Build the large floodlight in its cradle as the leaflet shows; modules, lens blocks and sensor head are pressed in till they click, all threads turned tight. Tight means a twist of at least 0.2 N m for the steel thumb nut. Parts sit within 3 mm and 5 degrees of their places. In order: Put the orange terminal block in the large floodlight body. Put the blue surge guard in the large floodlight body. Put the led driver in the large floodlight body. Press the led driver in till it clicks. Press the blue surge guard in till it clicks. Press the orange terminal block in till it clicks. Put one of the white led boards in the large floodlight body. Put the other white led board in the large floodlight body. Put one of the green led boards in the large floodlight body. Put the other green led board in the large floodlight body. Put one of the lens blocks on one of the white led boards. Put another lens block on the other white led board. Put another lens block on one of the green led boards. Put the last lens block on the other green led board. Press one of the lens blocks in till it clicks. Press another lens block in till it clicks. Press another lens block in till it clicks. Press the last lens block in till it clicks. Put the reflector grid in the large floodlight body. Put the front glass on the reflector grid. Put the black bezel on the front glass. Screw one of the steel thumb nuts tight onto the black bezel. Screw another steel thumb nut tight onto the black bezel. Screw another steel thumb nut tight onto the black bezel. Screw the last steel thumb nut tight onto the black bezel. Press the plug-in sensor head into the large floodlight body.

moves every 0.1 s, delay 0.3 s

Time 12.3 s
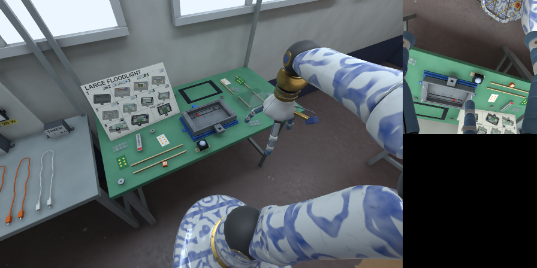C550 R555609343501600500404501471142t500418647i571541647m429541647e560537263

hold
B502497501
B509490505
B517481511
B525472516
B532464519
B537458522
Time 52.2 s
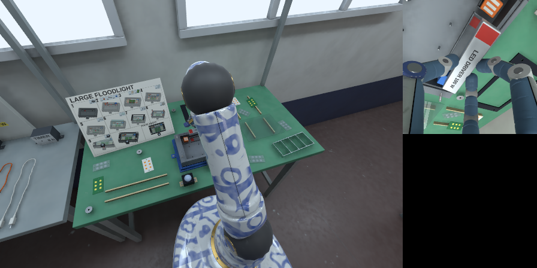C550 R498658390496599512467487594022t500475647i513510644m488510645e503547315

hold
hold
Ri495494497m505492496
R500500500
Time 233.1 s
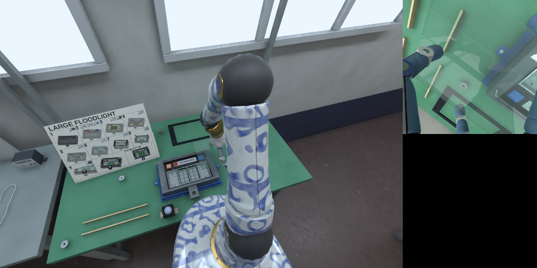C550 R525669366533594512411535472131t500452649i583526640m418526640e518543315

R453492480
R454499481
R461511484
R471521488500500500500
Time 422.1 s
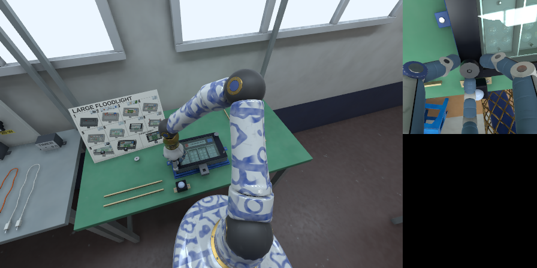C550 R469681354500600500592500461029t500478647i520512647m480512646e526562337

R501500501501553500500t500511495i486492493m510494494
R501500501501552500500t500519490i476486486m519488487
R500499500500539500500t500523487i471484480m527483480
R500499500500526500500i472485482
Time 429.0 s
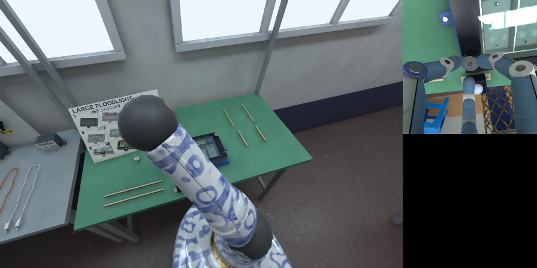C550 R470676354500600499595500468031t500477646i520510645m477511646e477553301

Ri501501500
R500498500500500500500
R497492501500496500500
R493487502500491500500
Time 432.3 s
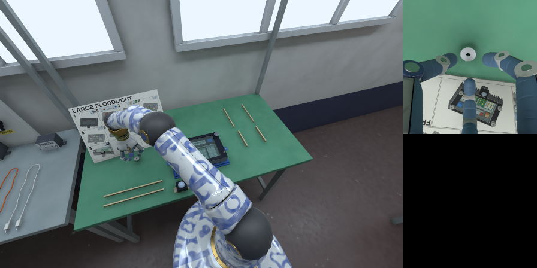C550 R412687370500600500400500499039t500473647i524514646m476514647e470587327

R502521500
R501517500500500501500
R501513500
R500506500
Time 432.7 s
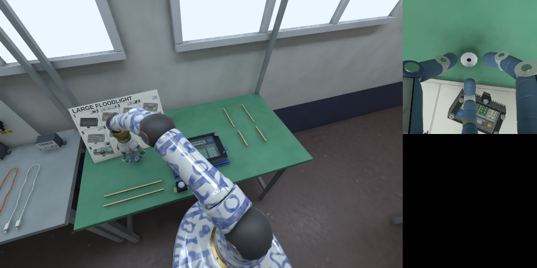C550 R413692370500600500400500499039t500473647i524514646m476514647e470590328

hold
hold
hold
Rt500506500i496498501m504498500
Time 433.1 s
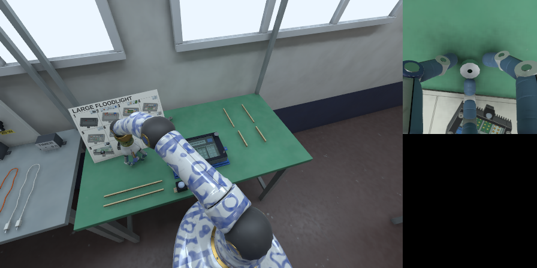C550 R413698370500600500400500499039t500472647i524514646m476514647e469593329

hold
Rt500506500i496498500m504498500
Rt500506500i495497500m505497500
Rt500506500i495497500
Rt500506500i495498500m505497500
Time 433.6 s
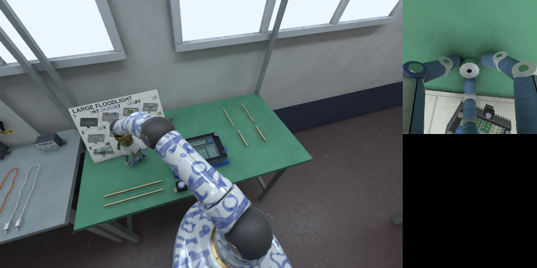C550 R413698370500600500400500499032t500477647i522512647m479512647e469593329

Rt500501500i495497500m501500500
Rt500500499i497499499
Rt500505497i495497497m505496497
Rt500509496i491495495m510494495
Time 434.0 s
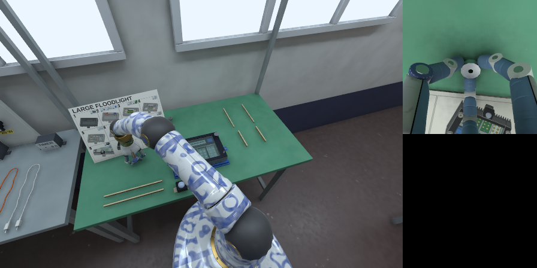C550 R413698370500600500400500499023t500482647i518510647m482510647e469593329

Rt500510496i490495495m511493494
Rt500509497i491495496m511494495
Rm511493495
hold
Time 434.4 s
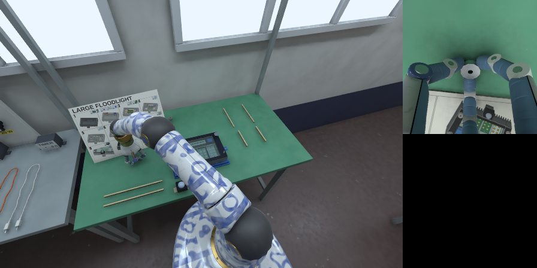C550 R413698370500600500400500499021t500483646i516509646m483510647e469593329

hold
R500494500
R501486500t500509496i490494495m512492494
R503475500500497500500
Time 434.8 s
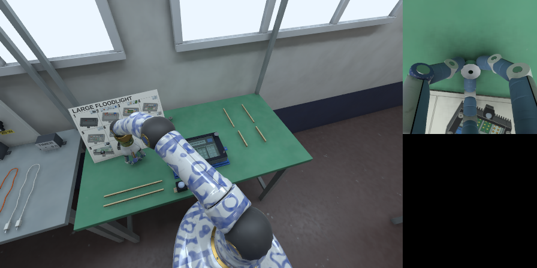C550 R413698370500600500400500499021t500484647i516509646m483510647e469593329

R509466500499492500500
R524462501499487500500
R539464501500483499500
R552473501500479499500
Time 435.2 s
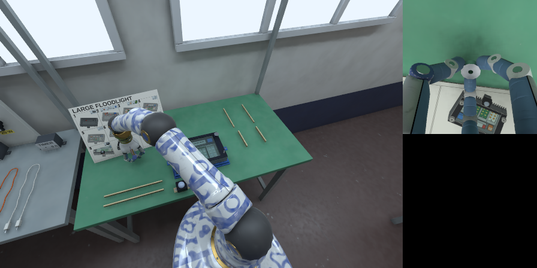C550 R414690370499600500400499495021t500484647i516509646m483510647e471589328

R559485501499476499500
R563492501499474499500
R563494501499472499500
R563495500500470499500
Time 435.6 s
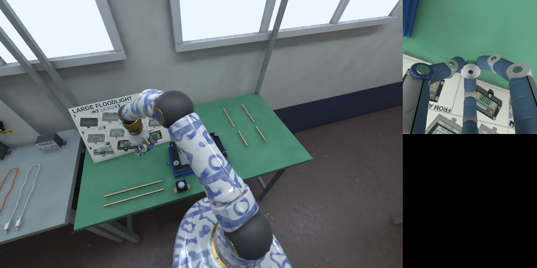C550 R432677371499600500405499468021t500484647i516509646m483510647e483571328

R562496500500470499500
R562495500499470499500
R563495501499470499500
R562495501499470499500e539488494
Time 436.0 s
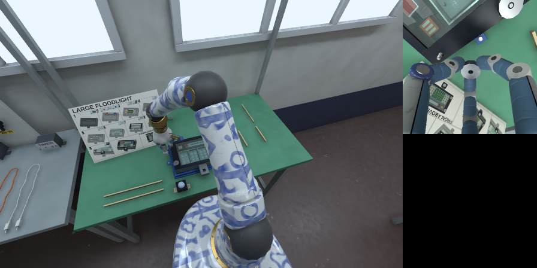C550 R459674371499600500428500431021t500484647i516509646m483510647e502559329

R561495500499471499500
R563495500499472499500
R562495501500475500500
R558496500500478500500
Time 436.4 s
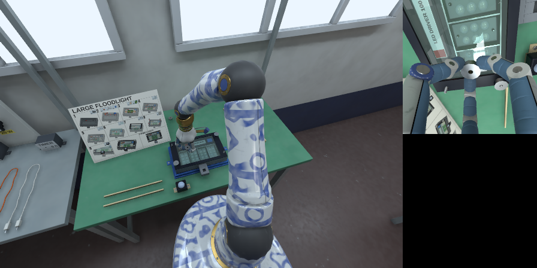C550 R486672371500600500465500406021t500484647i516509646m483510647e521552328

R553496500500481499500
R545496500499486499500
R538497500500490499500
R528498500500493499500
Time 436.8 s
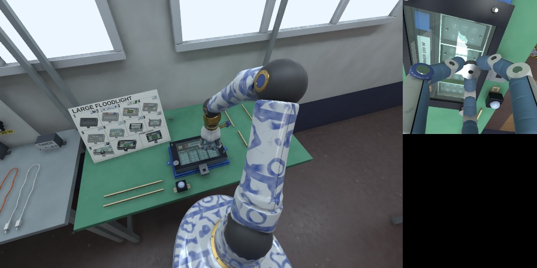C550 R512670371499600500501500400021t500484647i516509646m483510647e538549323

R519498500500496500500
R510499500
hold
hold
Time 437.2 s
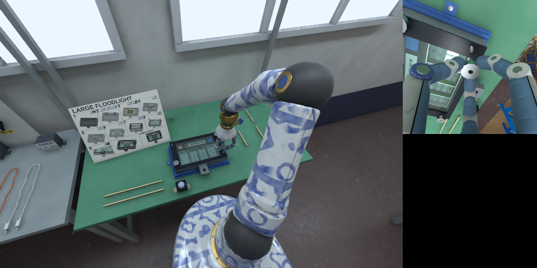C550 R527669372500600500515500401021t500484647i516509646m483510647e548548319

Ri489495496m512491494
R500501501500496499500e506504502
R499510502499478499500e524515509
R497517503499462500500e538527514
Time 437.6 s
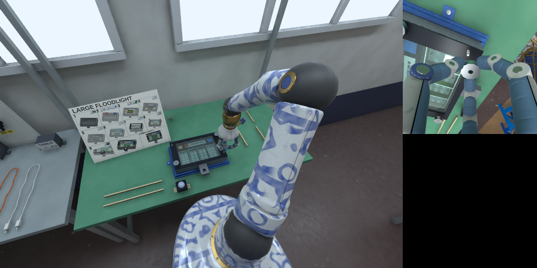C550 R529669372500600500516500401021t500484647i516509646m483510647e549548318

R498516503500471500500e530524511
R499511501e515515506
R499507499e507508503
R500504499e506505502
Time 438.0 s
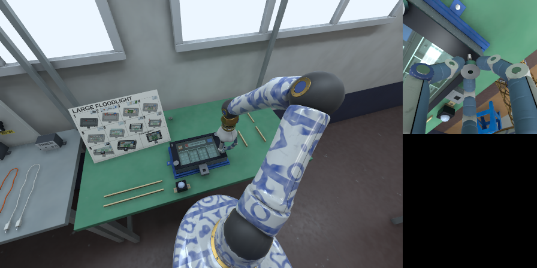C550 R528674373501600499549499413020t500484647i515510647m482509647e558555322

R501502500500500500500e504503501
Re501501500
hold
Rt499509496i491494495m513493494
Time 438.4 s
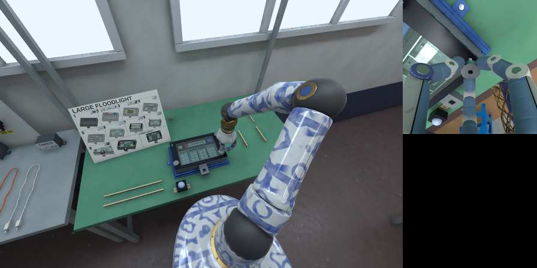C550 R528677373501600500553499415020t500484647i515510647m482509647e563560324

hold
R500501499500500501500
R499503499e506505501
R499504500e508507502
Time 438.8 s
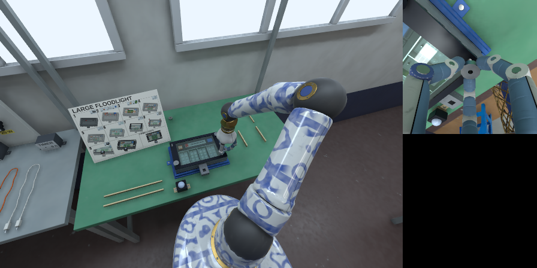C550 R528676373501600500553499415020t500484647i516509647m483510647e563560324

R500500500e499499500
hold
hold
hold
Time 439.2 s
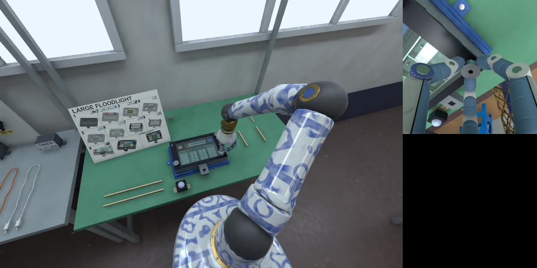C550 R527678373500600500553500415020t500484647i516509647m483510647e565562324

hold
hold
R499501501
R499502502
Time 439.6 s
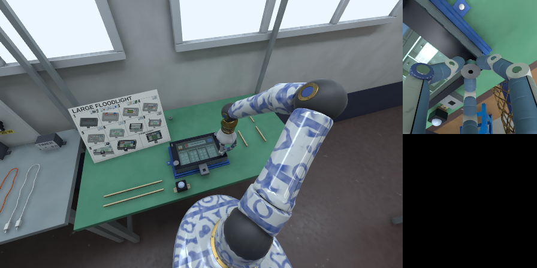C550 R528677373500600500553500415020t500484647i516509647m483510647e564561324

R499501501
R498500499
hold
R499500498t499509496i490495496m512491494
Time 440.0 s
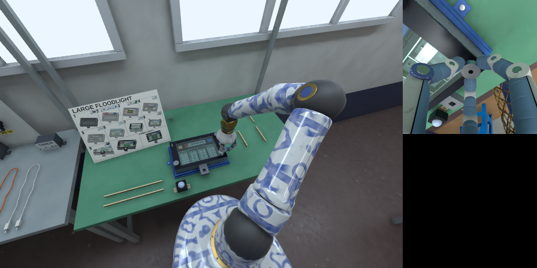C550 R527678373500600500553500415020t500484647i516509647m483510647e564561325

R500500498
R501500498
R502500499
hold
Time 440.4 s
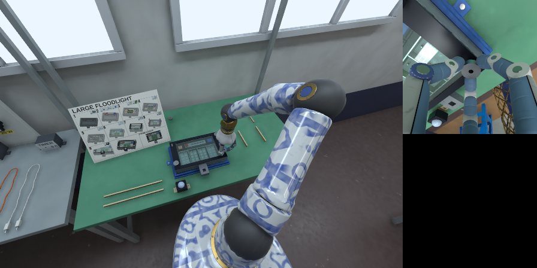C550 R527678373500600500553500415021t500484647i517509647m484510647e564561325

R501500501
hold
hold
R499499500
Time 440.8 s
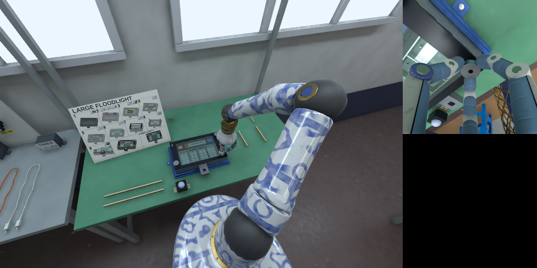C550 R528678373500600500553500415021t500483647i517509647m484510647e564561324

Rt499509496i490496496m511491494
R499500500
hold
hold
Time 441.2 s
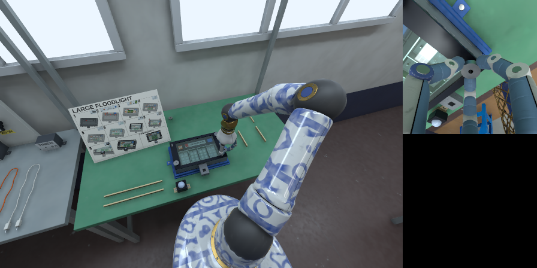C550 R528678373500600500553500415021t500484647i517509647m483510647e564561324

hold
R500501499
R500502499
R500504500
R500505500
R500504499
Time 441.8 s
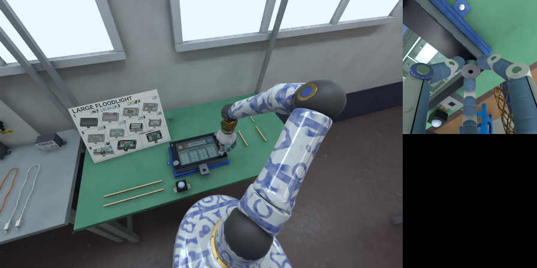C550 R528678373500600500553500415021t500483647i516509647m483509647e564561325

hold
R500500500
hold
hold
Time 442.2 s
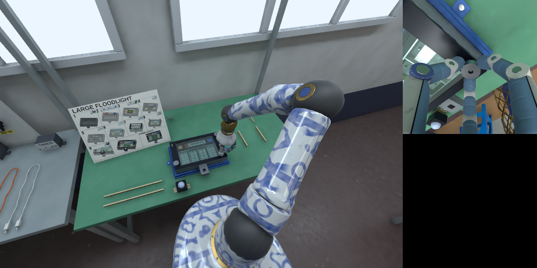C550 R528680373500600500553500415021t500483647i516509647m483509647e564562325

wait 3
R499500499501524500500
R499500499501548500500
R499500500500557500500
R500499500500558500500
R499499500501558500500
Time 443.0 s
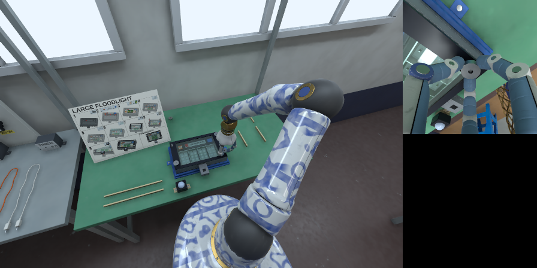C550 R527679373500600500540500409021t500483647i517509647m483509647e562561325

R499500500501559500500
R499499501500557500500
R499499501500558500500
R499499501501558500500t499510496i489497495m512491493
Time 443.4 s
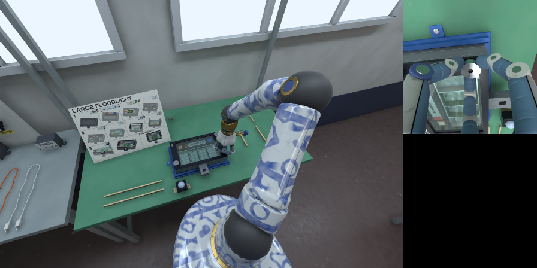C550 R528680373500600500456500410021t500483647i517508647m484510647e554556325

R498499501501558501500t499510496m511491494
R498499502501558501500
R499499502501557500500
R499499502501557500500
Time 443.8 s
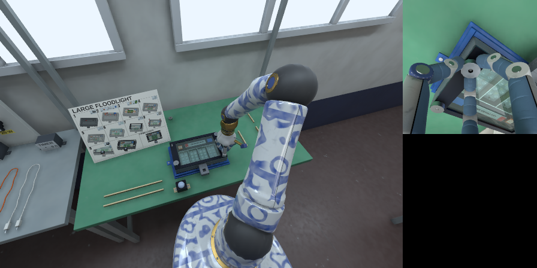C550 R528680372501600500403501476021t500483647i518508647m484510646e545553326

R499499502501558501500
R499498502501558501500
R499498502500557501500
R499499502501558501500
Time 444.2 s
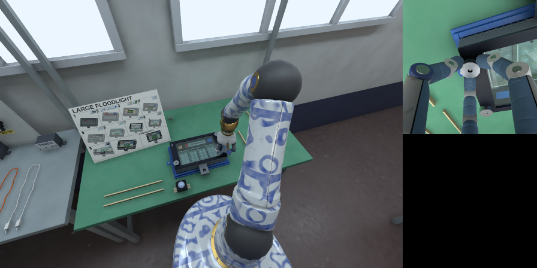C550 R528680372501600500419500559021t500482647i517508647m484509646e536551326

R499499502501557500500
R500498502501557500500
R500498502501558501500
R500498501501558501500
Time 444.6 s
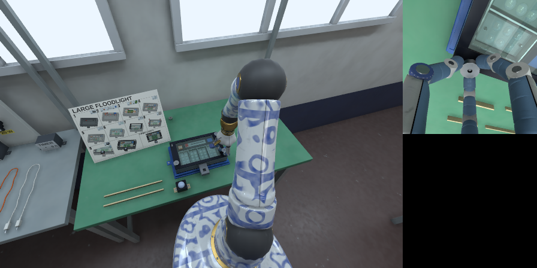C550 R528680372500600500494500600021t500482647i517508647m484509647e528550326

R500498501501557501500
R500498501501557500500
R500498501500558500500
R500498501501558501500
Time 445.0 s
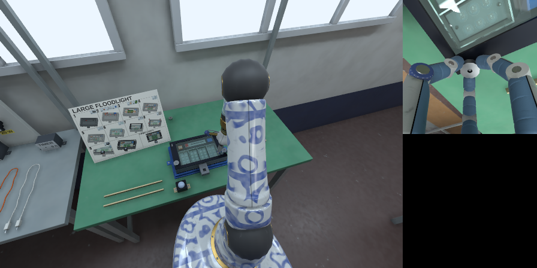C550 R528680372500600500572500569021t500483647i516508647m483509647e520551326

R500498501501557501500
R500498501501557501500
R499498501500557500500
R500498500500557500500
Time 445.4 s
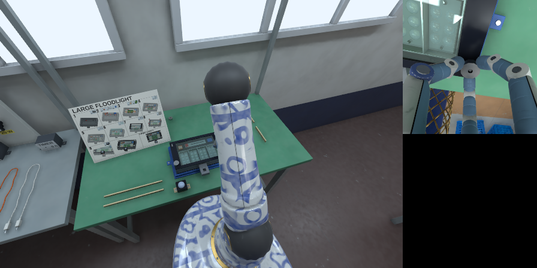C550 R528680372500600500599500488021t500483647i516509647m483509647e512552326

R499498500501557501500e483505499
R499498500501558501500
R499498500500553501500
R498498500500533500500
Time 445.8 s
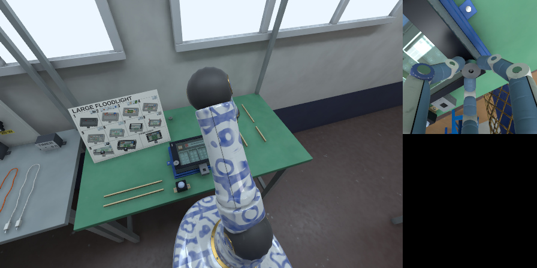C550 R528680373500600500555500417021t500484647i516510647m483510647e503555326

R498498500500512500500
Rt499509496i488496495m511489493
hold
R500500500500500500500
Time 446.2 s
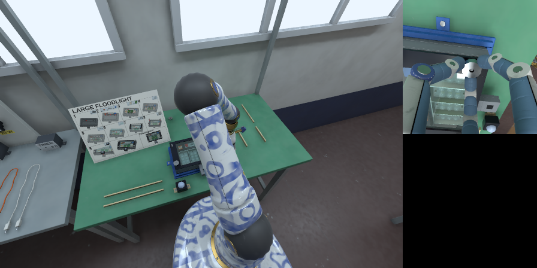C550 R528681373500600500487500401021t500484647i518510647m484511647e496558326

hold
R499499500t499509496m510489494
hold
R500500500500500500500
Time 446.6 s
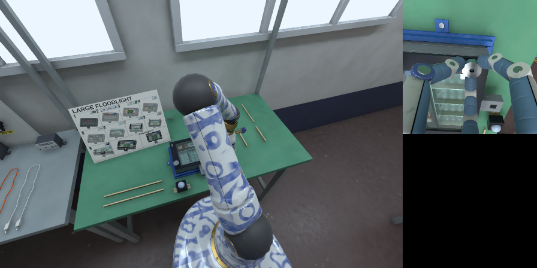C550 R528681373500600500484500401021t500484647i518510647m484511647e496559326

hold
hold
hold
R500500500500500500500
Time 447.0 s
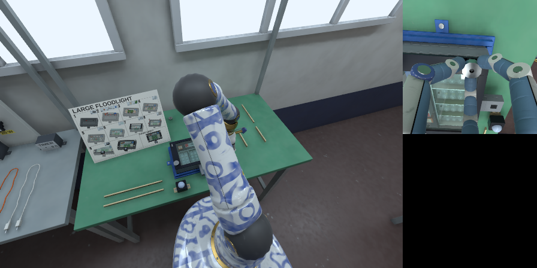C550 R528681373500600500483501402021t500485647i517510647m484511647e496559326

hold
hold
hold
hold
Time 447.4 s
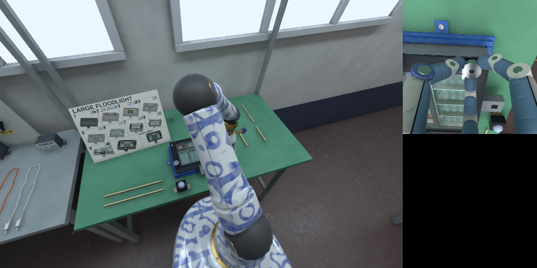C550 R528681373500600501481501402021t500485647i517510647m483510647e496559326

R499499500500519500500t500505498i494498498m506494497
R498497500500535501500t500501500i499500500m501499500
R497498500500506500500t500499500i501500500m499500500
R498499500499465499500t500499500i500501500m498501500
R500500499499445499500t500498500i500501499m497501500
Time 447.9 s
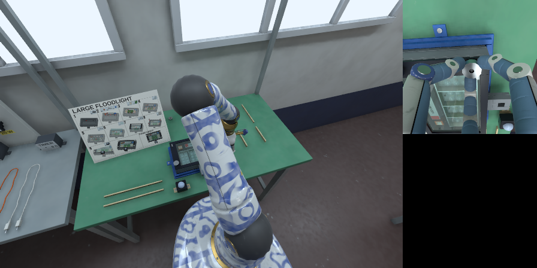C550 R528681373500600501463501407021t500484647i518510647m483511647e495559326

R500500499499442500500t500498499i501501499m497502500
R500500499499442499500t500492500i505503499m495503500
R500500499500442499500t500493499m497501499
R500500499500443500500i502501500
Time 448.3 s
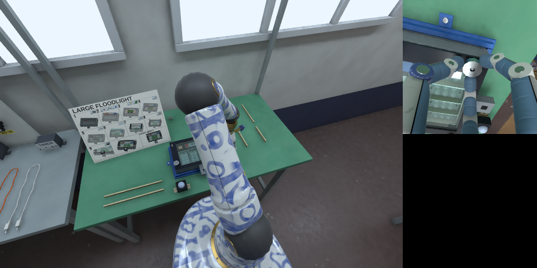C550 R528680373500600500511500401026t500482647i520512648m481511647e497558326

R501499500499443499500i499499500
R501500500499443499500
R500500500499443500500
R500500500500443500500
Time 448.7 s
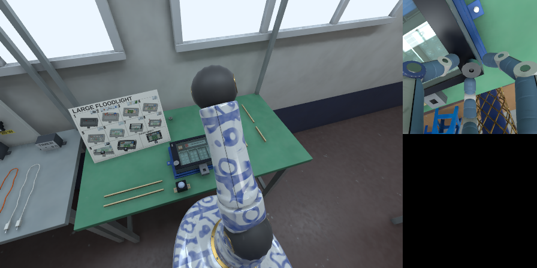C550 R528680373500600500583500445036t500475646i524514647m478513646e506554326

R500500500500443499500
R500500499499442499500
R501500500499442499500
R501500500499443500500
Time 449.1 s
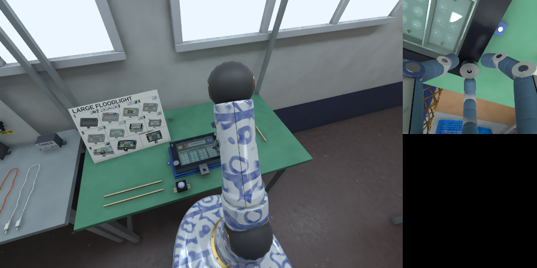C550 R528680373500600501596500528035t500475646i522513647m478513646e515552326

R500500499499443500500
R500500499500443500500
R500500500500443499500
R500500500499443499500
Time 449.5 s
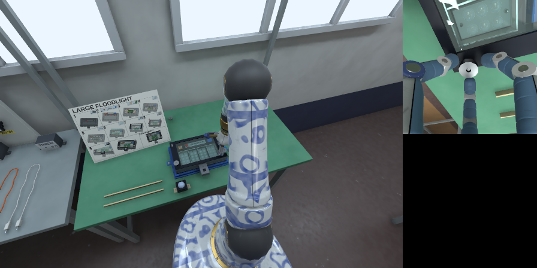C550 R528680373500600500540500592035t500475646i522513647m478513646e523551326

R500500500499443499500
R500500500499443500500
R500500499499442500500
R500500499500443500500
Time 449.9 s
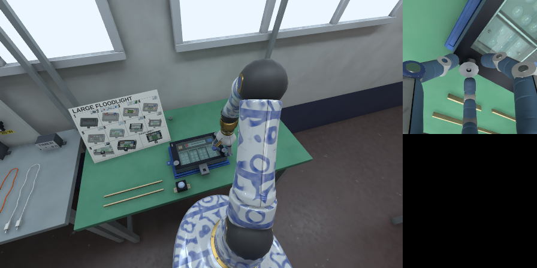C550 R528680373501600500455500589035t500475646i522513647m478513646e530551326

R500500500500443500500
R500500500499443499500
R500501500499443499500
R500501499500443500500
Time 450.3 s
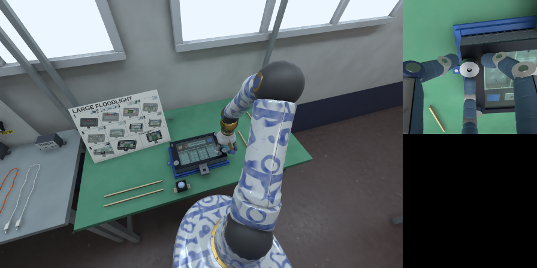C550 R528680373500600500403500523035t500475646i522513647m478513646e539552326

R501500499500443500500
R500500499500443500500
R500500500499447500500
R500500500500467500500
